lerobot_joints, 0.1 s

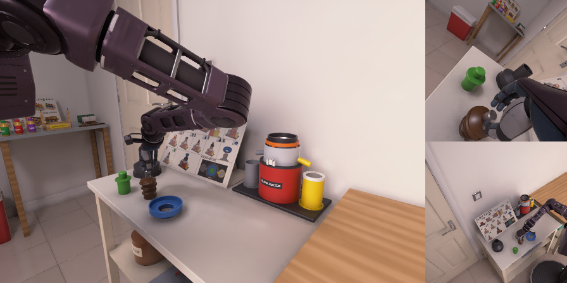R joints 52 49 -83 115 40 -46 30, 430 -77 101, 0 0 -100, 71 71 0, 26, tips 13 22 104, 18 60 105, 4 61 105, -10 62 102, -23 64 92. Torso joints 714. Base. Camera -184 -457 367, 94 24 -24, 24 -97 -2
{"j1.pos": 51.7, "j2.pos": 49.3, "j3.pos": -83.3, "j4.pos": 114.6, "j5.pos": 40.0, "j6.pos": -46.4, "j7.pos": 30.2, "grip.pos": 32, "thumb_x.pos": 13.4, "thumb_y.pos": 22.1, "thumb_z.pos": 103.7, "index_x.pos": 17.8, "index_y.pos": 60.2, "index_z.pos": 105.1, "middle_x.pos": 3.6, "middle_y.pos": 61.4, "middle_z.pos": 105.1, "ring_x.pos": -10.3, "ring_y.pos": 62.0, "ring_z.pos": 102.3, "little_x.pos": -23.4, "little_y.pos": 63.9, "little_z.pos": 91.8, "t1.pos": 714.0, "forward.pos": 0.0, "left.pos": 0.0, "turn_left.pos": 0.0}

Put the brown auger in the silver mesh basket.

{"j1.pos": 50.7, "j2.pos": 48.8, "j3.pos": -83.5, "j4.pos": 113.2, "j5.pos": 39.1, "j6.pos": -45.2, "j7.pos": 30.0, "grip.pos": 39, "thumb_x.pos": 13.0, "thumb_y.pos": 17.3, "thumb_z.pos": 104.7, "index_x.pos": 17.5, "index_y.pos": 62.1, "index_z.pos": 105.1, "middle_x.pos": 3.6, "middle_y.pos": 60.8, "middle_z.pos": 105.1, "ring_x.pos": -10.4, "ring_y.pos": 61.8, "ring_z.pos": 102.3, "little_x.pos": -23.3, "little_y.pos": 63.7, "little_z.pos": 91.8, "t1.pos": 714.0, "forward.pos": 0.0, "left.pos": 0.1, "turn_left.pos": 0.0}
